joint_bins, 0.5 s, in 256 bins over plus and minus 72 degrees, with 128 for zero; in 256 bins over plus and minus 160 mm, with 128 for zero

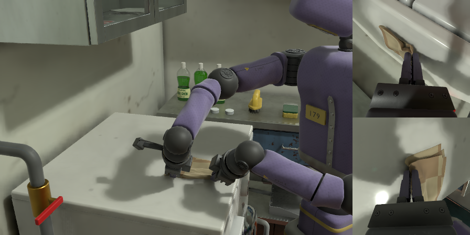R joints 97 7 -124 47 95 -97 -103, 438 -172 871, -21 -56 -80, -57 -60 57, 3. L joints 53 18 -60 95 74 -63 16, 354 -98 872, -1 -74 -68, 66 50 -56, 2. Torso joints 326. Camera 813 580 1358, -42 -83 -37, -89 46 -2

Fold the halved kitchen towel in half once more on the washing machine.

145 147 131 158 130 135 140 20 140 122 124 137 112 119 149 11 127
